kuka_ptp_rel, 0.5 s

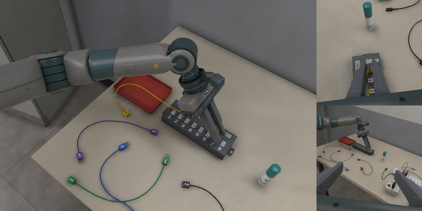R joints 41 30 -10 117 -89 83 -24, 577 -105 299, 21 90 -38, 98 -22 4, 128. L joints 36 51 -20 85 -106 75 -31, 706 449 63, 46 -37 -81, -63 -77 -1, 15. Torso joints 665. Camera 487 80 723, 6 58 -81, 100 -4 5

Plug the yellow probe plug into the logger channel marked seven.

R: PTP_REL {A1 -0.07, A2 0.09, A3 0.13, A4 0.23, A5 0.08, A6 -0.01, A7 0.10}
L: PTP_REL {A1 0.49, A2 0.59, A3 0.16, A4 0.99, A5 0.44, A6 0.63, A7 0.79}
L: GRIP(0.0)
